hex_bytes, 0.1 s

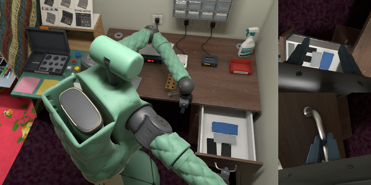R 472 1623 550, 39 56 73, -11 82 -57, 12. L 203 1320 843, -1 100 0, 18 0 98, 60. Base. Camera 1673, -4 81 59, 100 5 0

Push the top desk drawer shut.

7F47DE830800800800FF4800800800800800800738800800800
